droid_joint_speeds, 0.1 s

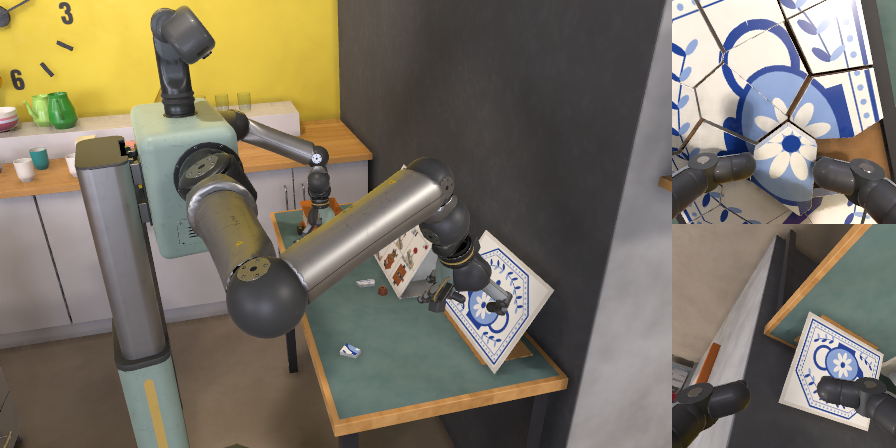R joints 115 97 -98 117 -78 3 -9, 466 -481 342, 45 14 -88, -47 88 -10, 41, tips 0 -30 130, 23 100 132, 0 28 131, -23 102 129. L joints 65 59 -90 85 -66 -5 84, 494 381 35, -1 -10 -99, -87 49 -4, 35, tips 0 27 129, 23 -104 128, 0 -25 131, -23 -98 133. Torso joints 830. Base. Camera -64 -1133 903, 33 83 -44, 92 -38 -3

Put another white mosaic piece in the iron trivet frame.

[0.00, 0.00, 0.00, 0.00, 0.00, 0.00, 0.00, 0.68, 0.000, 0.000, 0.000, 0.000, 0.000, 0.000, 0.000, 0.000, 0.000, 0.000, 0.000, 0.000, 0.00, -0.02, -0.02, -0.03, 0.00, 0.01, -0.09, 0.84, 0.000, 0.000, 0.000, 0.000, 0.000, 0.000, 0.000, 0.000, 0.000, 0.000, 0.000, 0.000, 0.000, 0.000, 0.000, 0.00]
